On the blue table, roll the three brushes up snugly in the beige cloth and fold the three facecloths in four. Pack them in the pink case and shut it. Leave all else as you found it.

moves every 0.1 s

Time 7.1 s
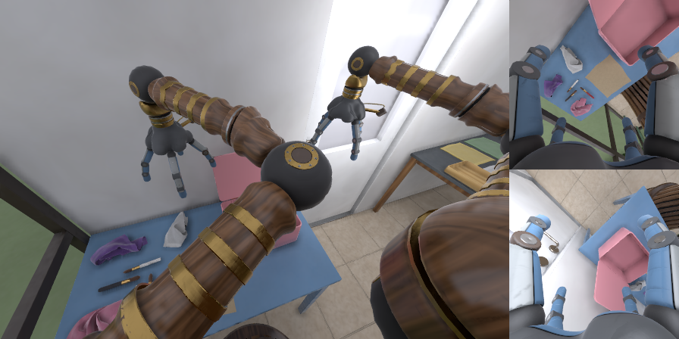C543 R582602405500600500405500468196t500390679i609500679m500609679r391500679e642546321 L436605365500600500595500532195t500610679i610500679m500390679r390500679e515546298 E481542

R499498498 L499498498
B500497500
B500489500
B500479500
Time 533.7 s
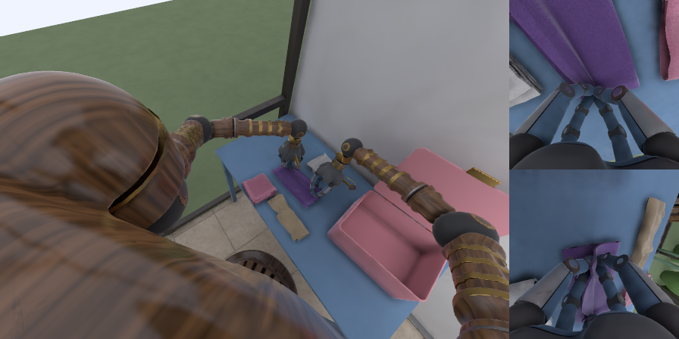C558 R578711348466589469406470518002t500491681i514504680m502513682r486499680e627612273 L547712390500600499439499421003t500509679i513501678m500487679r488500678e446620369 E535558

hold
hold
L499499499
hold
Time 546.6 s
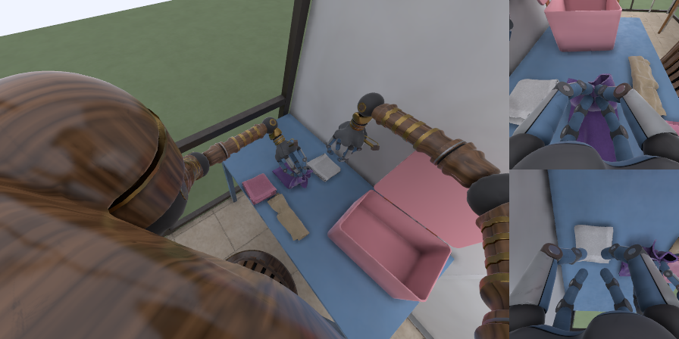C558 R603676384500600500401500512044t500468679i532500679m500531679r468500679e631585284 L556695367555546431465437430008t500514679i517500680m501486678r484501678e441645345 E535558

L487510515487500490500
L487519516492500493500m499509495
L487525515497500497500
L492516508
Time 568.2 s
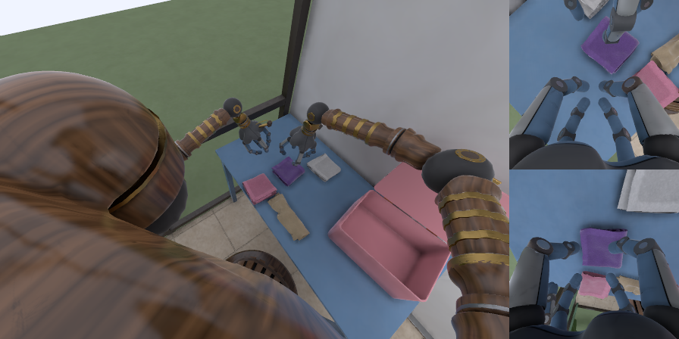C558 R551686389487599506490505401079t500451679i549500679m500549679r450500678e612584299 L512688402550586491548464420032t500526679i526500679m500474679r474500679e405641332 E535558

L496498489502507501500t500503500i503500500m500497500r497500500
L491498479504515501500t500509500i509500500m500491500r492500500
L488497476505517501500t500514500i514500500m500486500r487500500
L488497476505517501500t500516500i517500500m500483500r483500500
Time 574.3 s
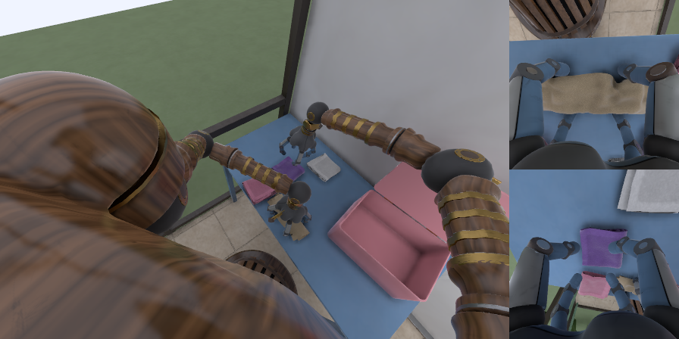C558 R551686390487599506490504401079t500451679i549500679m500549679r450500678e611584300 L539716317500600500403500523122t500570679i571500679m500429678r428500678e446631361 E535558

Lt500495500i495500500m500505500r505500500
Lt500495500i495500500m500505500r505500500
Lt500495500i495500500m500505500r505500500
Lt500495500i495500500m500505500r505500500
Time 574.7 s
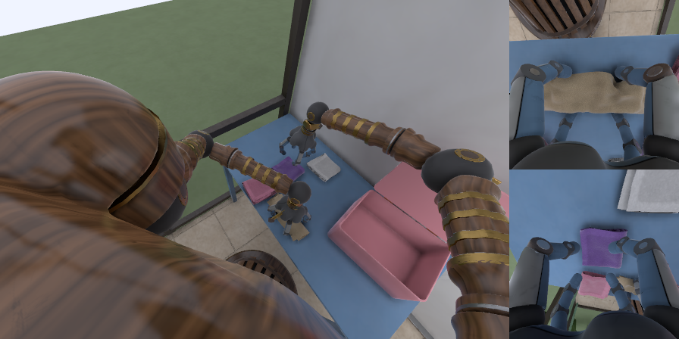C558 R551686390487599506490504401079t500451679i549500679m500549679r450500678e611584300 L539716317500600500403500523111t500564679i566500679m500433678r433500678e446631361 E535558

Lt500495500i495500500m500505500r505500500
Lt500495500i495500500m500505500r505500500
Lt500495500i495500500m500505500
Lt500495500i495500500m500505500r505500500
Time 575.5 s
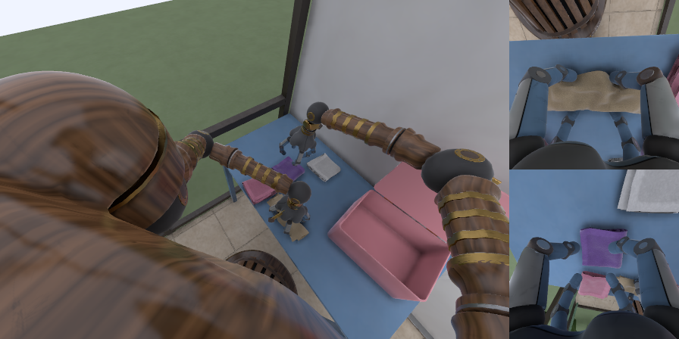C558 R551686390487599506490504401079t500451679i549500679m500549679r450500678e611584300 L539716317500600500403500523089t500551679i555500679m500443679r440500678e446631361 E535558

Lt500495500i495500500m500505500r504500500
Lt500495500i495500500m500505500r504500500
Lt500495500i495500500m500505500r504500500
Lt500495500i495500500m500505500r504500500
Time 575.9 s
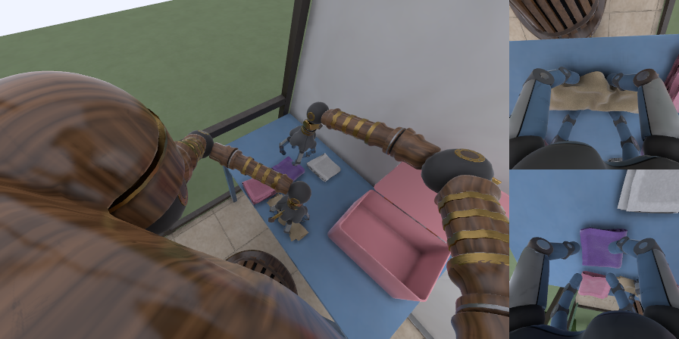C558 R551686390487599506490504401079t500451679i549500679m500549679r450500678e611584300 L539716317500600500403500523079t500545679i549500679m500447679r443500679e446631361 E535558

Lt500495500i495500500m500505500r504500500
Lt500494500i495500500m500505500r505500500
Lt500494499i495500500m500506500
Lt500493499i494500500r505501500
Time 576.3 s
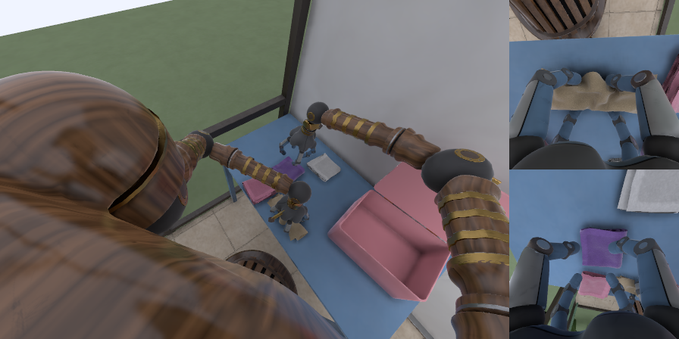C558 R551686390487599506490504401079t500451679i549500679m500549679r450500678e611584300 L539716317500600500403500523075t500543680i546501679m499448679r444498679e446631361 E535558

Lt500498499i494499500m501507500r506502500
Li493499499m501502499r501502500
Li492498499
Lt500494498i493498498m501507498r506501499
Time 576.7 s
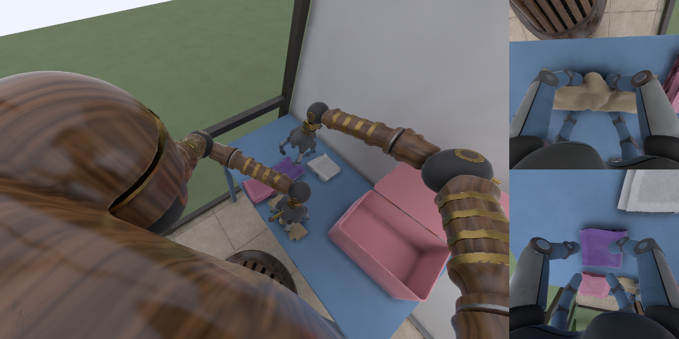C558 R551686390487599506490504401079t500451679i549500679m500549679r450500678e611584300 L539716317500600499403500523075t500543680i544502680m498448679r444498679e446631361 E535558

Lt500491497i490498496m501512497r510502497
hold
Lr510502498
hold
hold
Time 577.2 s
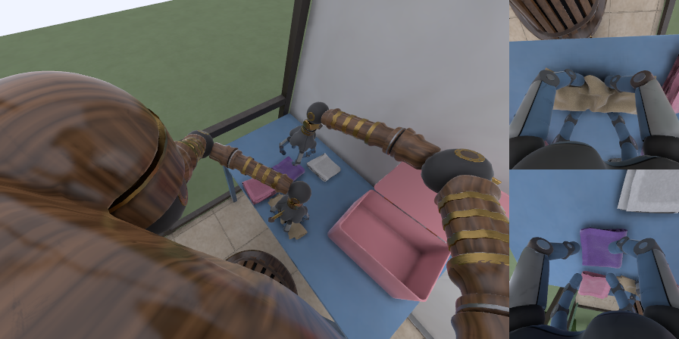C558 R551686390487599506490504401079t500451679i549500679m500549679r450500678e611584300 L539716317500600499403500523072t500540679i540504678m497449679r445497679e446631361 E535558

hold
hold
Lt500494498
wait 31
L500496499
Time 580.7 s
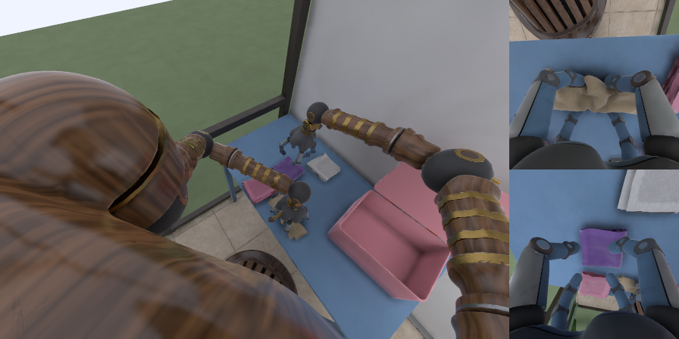C558 R551686390487599506490504401079t500451679i549500679m500549679r450500678e611584300 L539716317500600500403500523071t500540679i540504678m497450679r445496679e446631361 E535558

L500493499t500492498i492496498m503512497r512504498
L501490499t500492497i491496497e503496503
L500490498t500495498i494497498m503509498r508503498e503496503
L500491498t500495499i493497498m503509498r508503498
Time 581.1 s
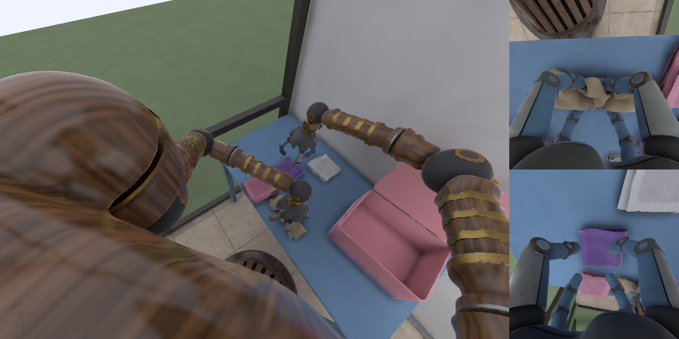C558 R551686390487599506490504401079t500451679i549500679m500549679r450500678e611584300 L539712316500600500403500523057t500534677i535501676m499458677r453499677e447630362 E535558

L500491499t500498500i496498499m502505499r503501499
L500490499t500497500i497499500m501504499r503500500
L500490499t500497499i496500499m500505499r504500499
L501490499t500496499i495500499m500505499r505500499
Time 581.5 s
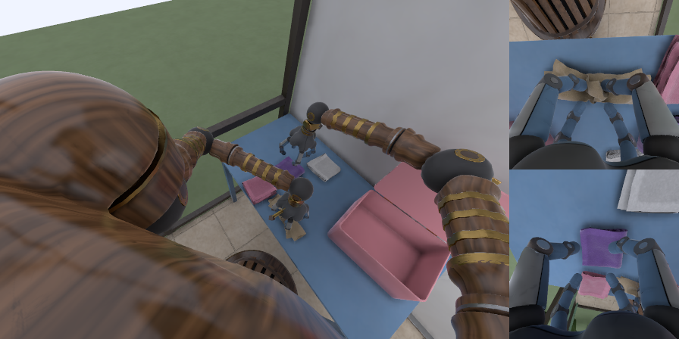C558 R551686390487599506490504401079t500451679i549500679m500549679r450500678e611584300 L539709317500600500403500523047t500530676i530500675m500464676r458500676e447629363 E535558

L501491498m500504499r505500499
L500494498t500497500i497500500m500503500
Li497500500m500503500r503500500
Lt500498500
Lt500497500i497500500m500503500r503500500
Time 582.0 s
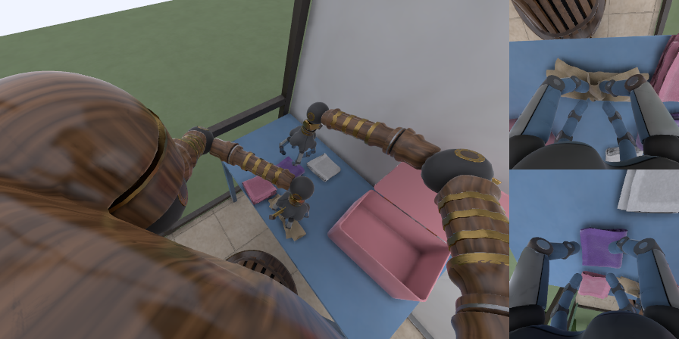C558 R551686390487599506490504401079t500451679i549500679m500549679r450500678e611584300 L539707317500600500403500523039t500527676i526500675m500468676r462500676e447628363 E535558

L500499498501500499500
L501501499503500495500t500497500i497500500m500503500r503500500
L501503499506500491500i497500499m500503499
L500504499507500489500t500497499i497500499m500503499r503500499
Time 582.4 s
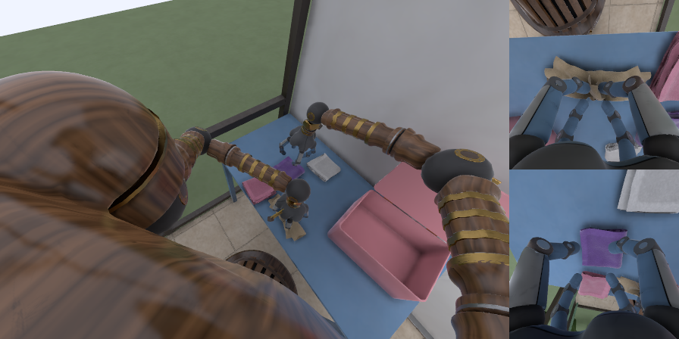C558 R550686390487599506490504401079t500451679i549500679m500549679r450500678e611584300 L540708317507600504403506523033t500523676i523500675m500471676r465500676e444629362 E535558

L500504499507500489500i497500499m500503499
L500502499505500493500t500498500i498500500r502500500
hold
L501498499t500499500i499500500m500501500r502500500
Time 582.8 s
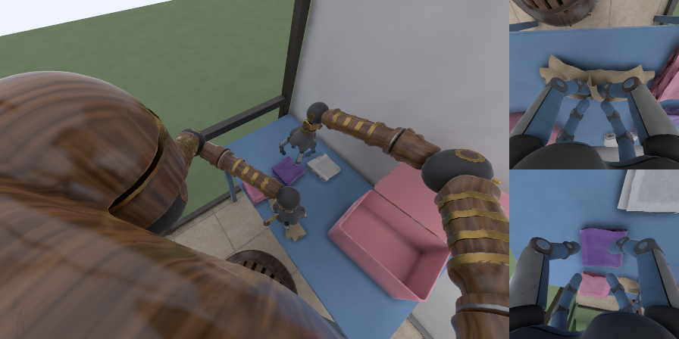C558 R551686390487599506490504401079t500451679i549500679m500549679r450500678e612584300 L540710317518598511404515524028t500521676i520500675m500474675r468500675e439629361 E535558

Lt500498500i498500500m500502500r502500500
hold
Lr502500500
L501499499t500507502i506500502m500494502r495500501
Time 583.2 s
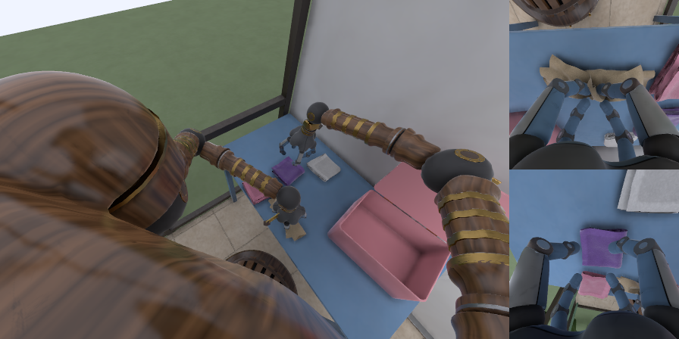C558 R551686390487599506490504401079t500451679i549500679m500549679r450500678e611584300 L540709317517598511404514524024t500519676i519500675m500475675r470500675e439629361 E535558

Lt500524504i527500505m500476504r479500503
L502499500t500544503i539500504m500463504r465500503
L502499500i540500502m500463502r468500502
Lt500525499i528500500
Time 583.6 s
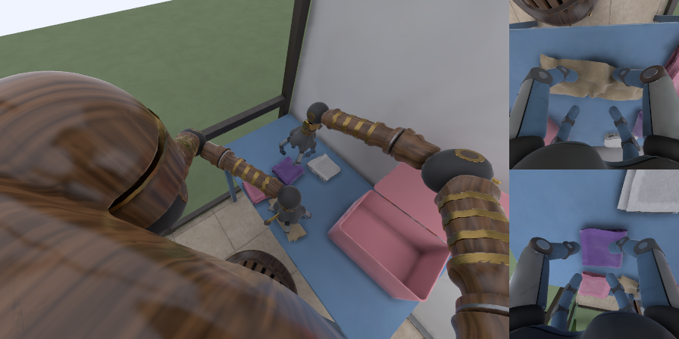C558 R551686390487599506490504401079t500451679i549500679m500549679r450500678e611584300 L541710318517598511404514524106t500562680i559500679m500437679r436500679e439629361 E535558

L501499499r491500500
hold
L502498499i503500500
hold
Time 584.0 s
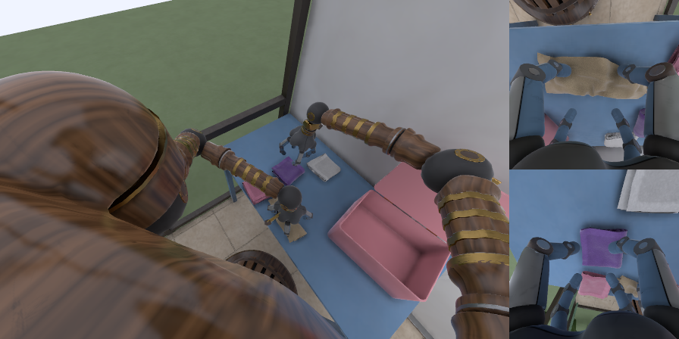C558 R551686390487599506490504401079t500451679i549500679m500549679r450500678e611584300 L542710318517598511404514524120t500570679i569500679m500431679r431500679e440629361 E535558

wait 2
L501499500
hold
L500498499
hold
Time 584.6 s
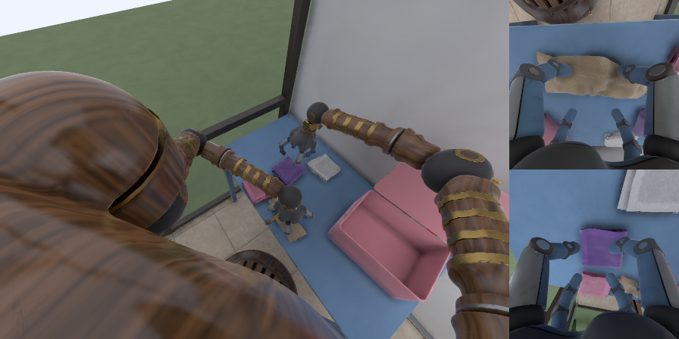C558 R551686390487599506490504401079t500451679i549500679m500549679r450500678e611584300 L542710318517598511404514524120t500570679i570500679m500431679r431500679e440629361 E535558

hold
L499499498
L499499497
L499499497
L499500497
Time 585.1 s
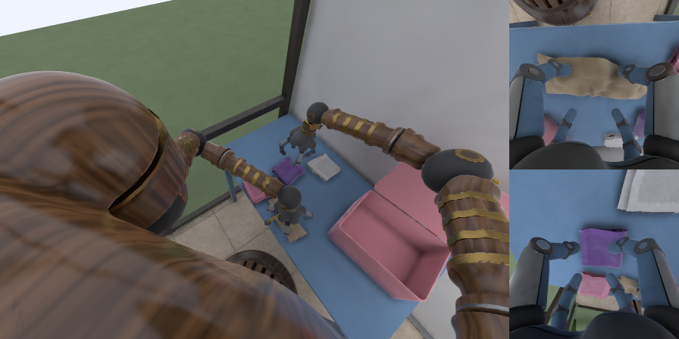C558 R551686390487599506490504401079t500451679i549500679m500549679r450500678e611584300 L541710318517598511404514524120t500570679i570500679m500431679r431500679e440629361 E535558

L499500498
L499501498
L498501497
L498501497
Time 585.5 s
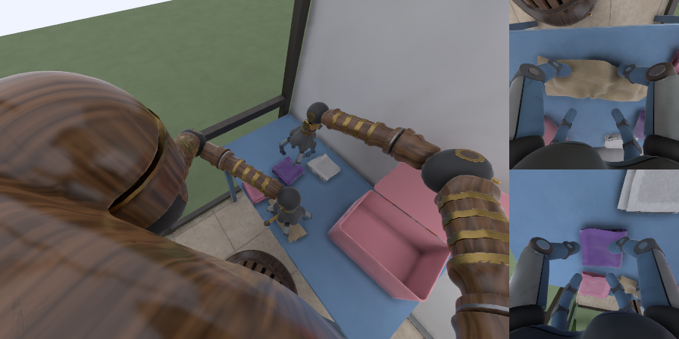C558 R551686390487599506490504401079t500451679i549500679m500549679r450500678e611584300 L541711317517598511404514524120t500570679i570500679m500431679r431500679e439630361 E535558

L499502498499500500500
L500502498499500501500
L500502498499500502500
L501502498499500502500
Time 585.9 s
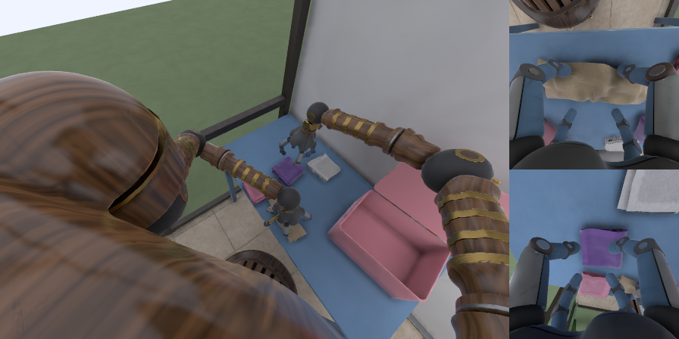C558 R551686390487599506490504401079t500451679i549500679m500549679r450500678e611584300 L540712317516598510404514524120t500570679i570500679m500431679r431500679e440630361 E535558

L501501499
L500500499500500501500
hold
L500498499
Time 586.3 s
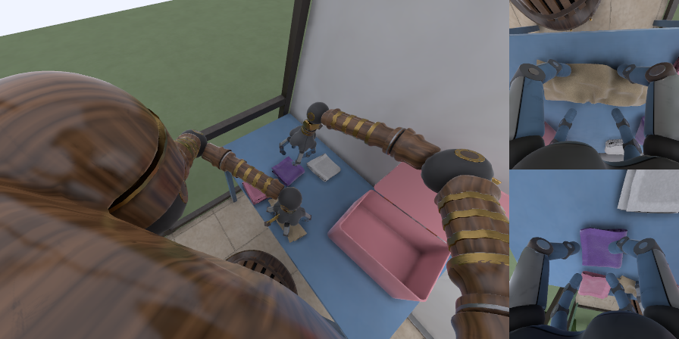C558 R551686390487599506490504401079t500451679i549500679m500549679r450500678e611584300 L540713317514599509404512524120t500570679i570500679m500431679r431500679e440630361 E535558

hold
hold
L500492499498498502500t500501500i501500500m500499500r498500500
L500485500497495503500
L500485500497492504500r499500500
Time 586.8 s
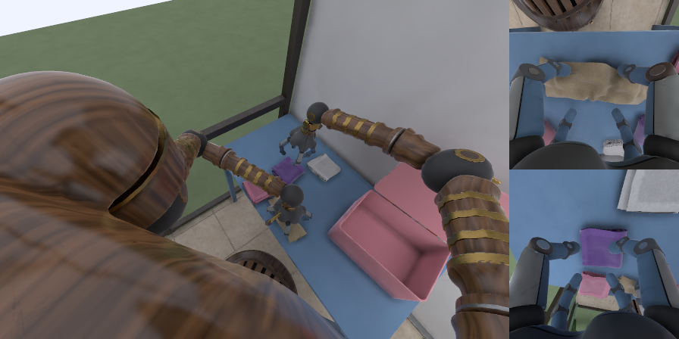C558 R551686390487599506490504401079t500451679i549500679m500549679r450500678e611584300 L540710317512599507403510520121t500570679i570500679m500430679r430500679e441630361 E535558

L500488500497490504500m500499500
L501492500498488503500
L501496499498485502500
L500498499498483501500
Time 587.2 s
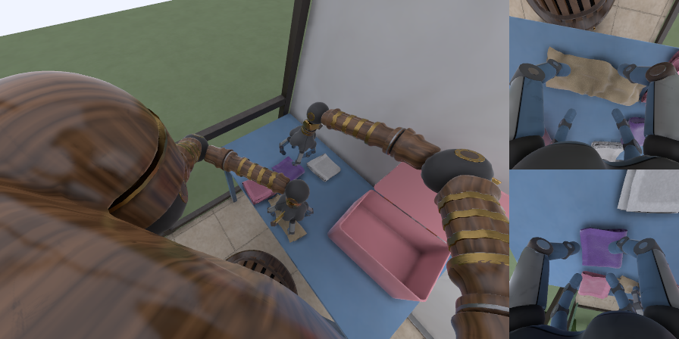C558 R551686390487599506490504401079t500451679i549500679m500549679r450500678e611584300 L540707317506600504400506501121t500571679i570500679m500430679r429500679e441634357 E535558

L500498499498483502500
L501497500498483502500
L501498500498483502500
L500498500499483502500
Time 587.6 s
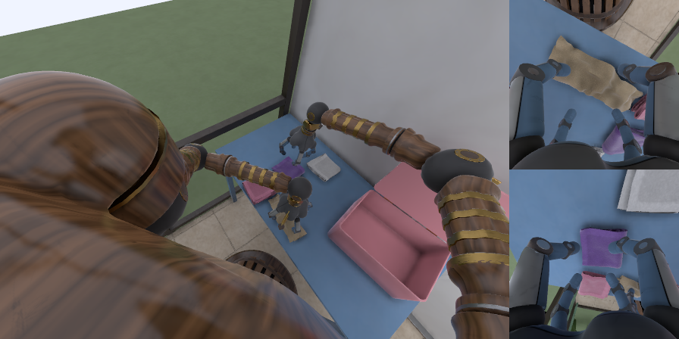C558 R551686390487599506490504401079t500451679i549500679m500549679r450500678e611584300 L540707318503600502404503474121t500571679i570500679m500430679r429500679e440640351 E535558

L500498499499484502500
L501497499499484501500
L501497500499483501500
L500499499499483501500
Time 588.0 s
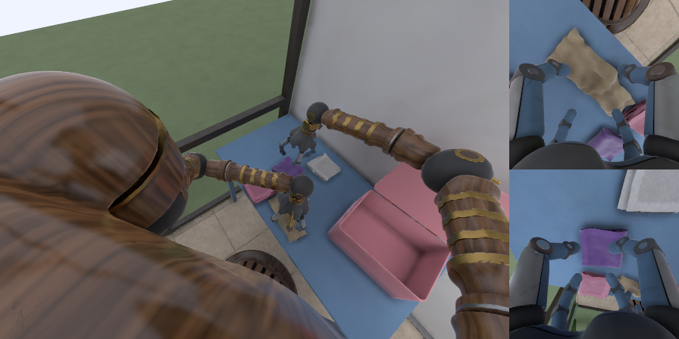C558 R551686390487599506490504401079t500451679i549500679m500549679r450500678e611584300 L540706318501600500412501453121t500571679i570500679m500430679r429500679e440646345 E535558

L500500499500483500500
L500500500501483500500
L500500499500483500500
L500499500500483500500
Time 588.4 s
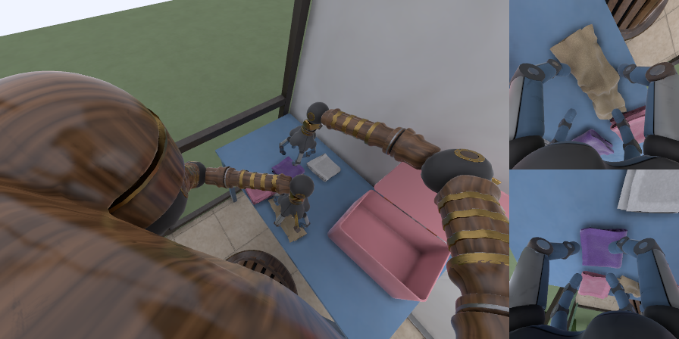C558 R551686390487599506490504401079t500451679i549500679m500549679r450500678e611584300 L540707318500600499430500429121t500571679i570500679m500430679r429500679e439651338 E535558

L500499499500484500500
L501500499501484500500
L501500499501483501500
L500502499500484501500
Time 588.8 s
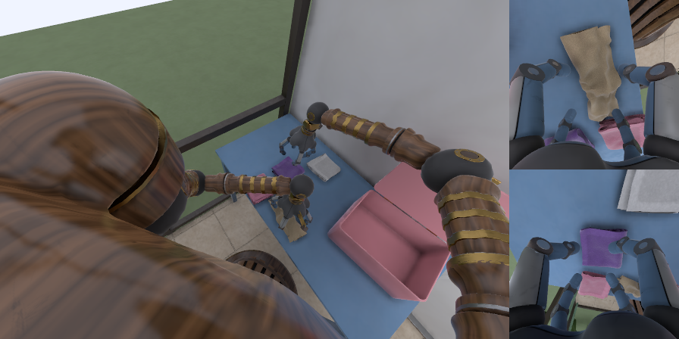C558 R551686390487599506490504401079t500451679i549500679m500549679r450500678e611584300 L540707318501600499447500415121t500571679i570500679m500430679r429500679e439655330 E535558

L500504500500486501500
L501508499500489501500
L500511499500493502500
L500507498500497502500
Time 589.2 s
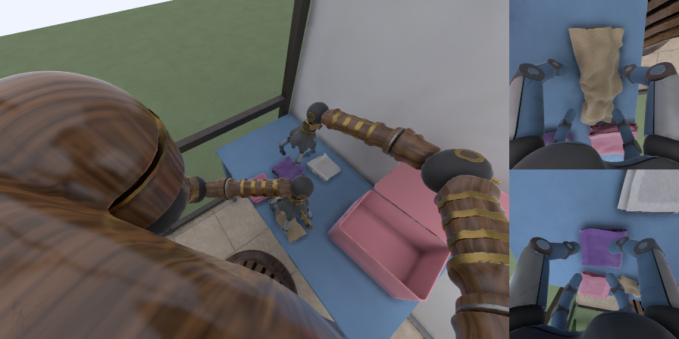C558 R551686390487599506490504401079t500451679i549500679m500549679r450500678e611584300 L540711319498600499466498406121t500571679i570500679m500430679r429500679e439658325 E535558

hold
L500499499500500500500
hold
hold
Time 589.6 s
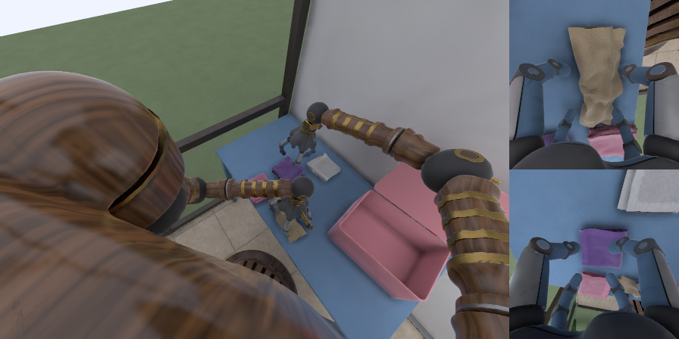C558 R551686390487599506490504401079t500451679i549500679m500549679r450500678e611584300 L540712319497600498467498406121t500571679i570500679m500430679r429500679e439658325 E535558

L498500497500500499500
L496503496501500498500
L497505497
L499506498
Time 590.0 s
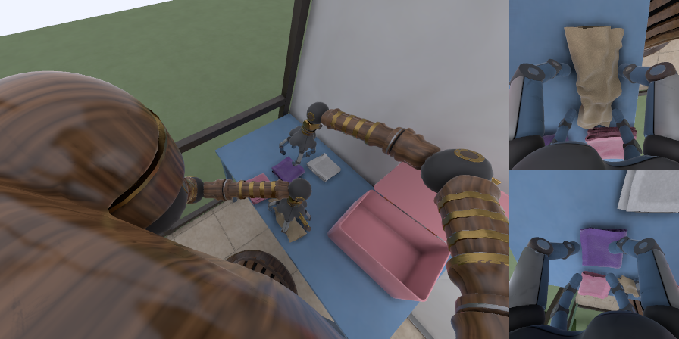C558 R551686390487599506490504401079t500451679i549500679m500549679r450500678e611584300 L539713318499600499467499406121t500571679i570500679m500430679r429500679e437658325 E535558

L501507498
L500506499
L500503499
hold
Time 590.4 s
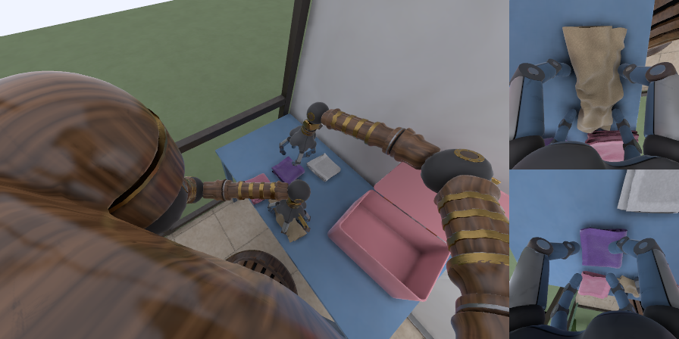C558 R551686390487599506490504401079t500451679i549500679m500549679r450500678e611584300 L539716318500600500467500406121t500571679i570500679m500430679r429500679e436657326 E535558

hold
Lt500495500i495499500m500505500r505500500
hold
Lt500495500
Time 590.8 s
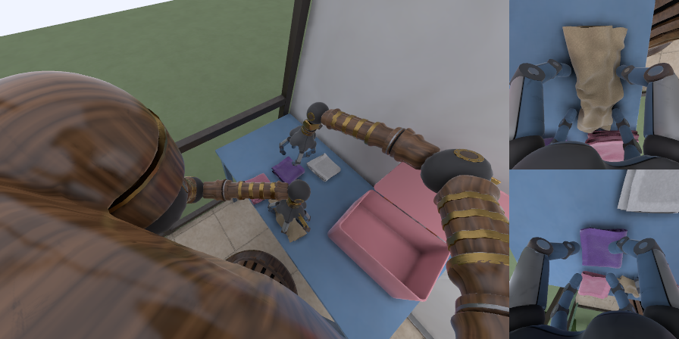C558 R551686390487599506490504401079t500451679i549500679m500549679r450500678e611584300 L539716318500600500467500406115t500566679i569500679m500431678r431500679e436657326 E535558

Lt500495500i495499500m500505500r505500500
Lt500495500r505500500
Lt500495499i495500500m500505500r505500500
Lt500495499r505500500
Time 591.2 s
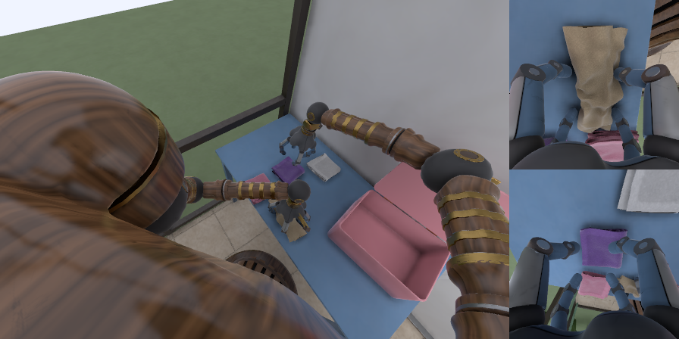C558 R551686390487599506490504401079t500451679i549500679m500549679r450500678e611584300 L539716318500600500467500406108t500561679i567500678m500434678r433500679e436657326 E535558

Lt500495500i495500500m500505500r505500500
Lr505500500
Lt500496500i500500501m500505500r505500500
Lt500495500r505500500
Lm500505500r505500500
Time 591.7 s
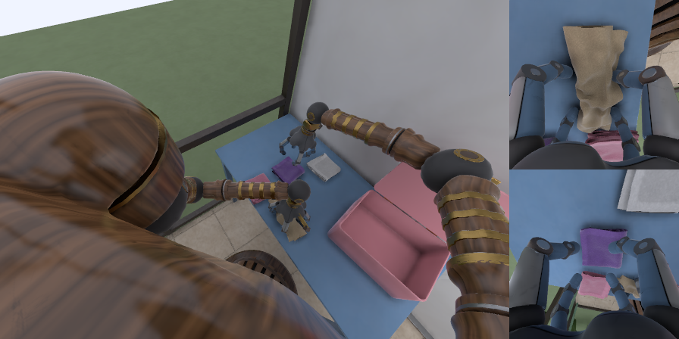C558 R551686390487599506490504401079t500451679i549500679m500549679r450500678e611584300 L539716318500600500467500406097t500554679i566500679m500437678r438500679e436657326 E535558

Lt500496500r505500500
Lt500496500m500504500
Lt500496500m500504500r505500500
Lt500496500m500504500
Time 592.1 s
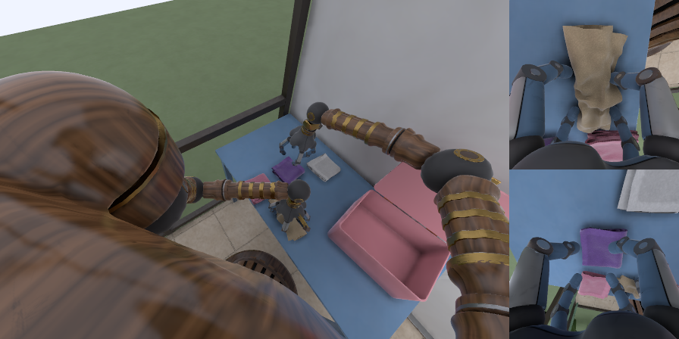C558 R551686390487599506490504401079t500451679i549500679m500549679r450500678e611584300 L539716318500600500467500406089t500549679i566500679m500440678r441500679e436657326 E535558

Lt500495500m500504500r505500500
Lm500504500r505500500
Lt500495500m500504500r505500500
Lt500495500m500504500r505500500
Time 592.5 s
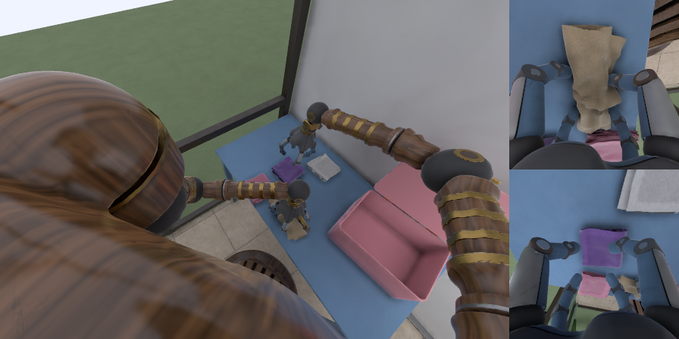C558 R551686390487599506490504401079t500451679i549500679m500549679r450500678e611584300 L539716318500600500467500406081t500544679i566500679m500443678r444500679e436657326 E535558

Lt500495500m500504500r505500500
Lt500495500m500504500r505500500
Lt500495500m500504500r505500500
Lt500495500m500504500r505500500
